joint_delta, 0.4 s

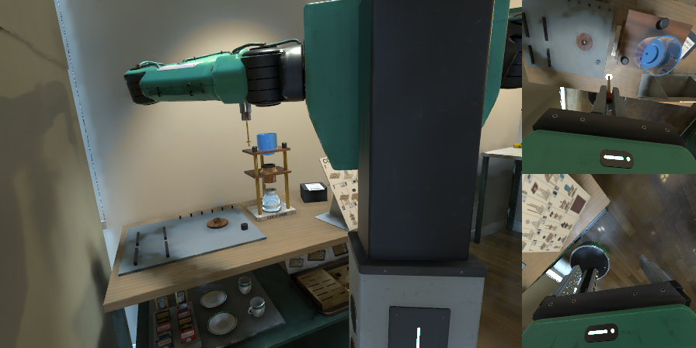R joints 123 69 -106 115 -74 98 -134, 480 -368 472, 0 0 -100, 0 -100 0, 110. L joints 100 73 -83 116 100 -103 75, 477 390 447, 0 -1 -100, 52 -85 1, 11. Torso joints 740. Base. Camera -578 164 461, 96 17 -22, 16 -98 -7

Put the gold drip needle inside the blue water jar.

R501500501501501501501500 L562405500397531451505490 B500500500
